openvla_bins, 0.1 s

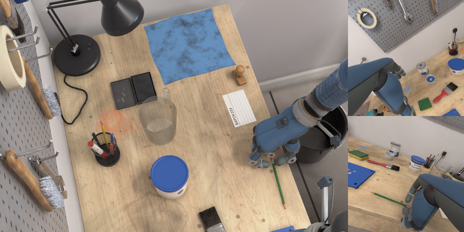R 317 153 1812, 7 61 79, -99 13 -1, 7, tips 30 52 176, 32 99 178, 11 70 120, -18 65 106. L 203 348 1301, 5 44 90, 97 -25 7, 154, tips 26 17 196, 37 -167 199, 7 -168 200, -22 -169 194. Camera 1713, -4 -44 -90

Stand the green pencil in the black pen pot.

128 128 129 128 128 128 11 128 128 128 128 128 128 128 128 128 128 128 128 128 128 128 128 128 128 255 128 128 128 128 128 128 128 128 128 128 128 128
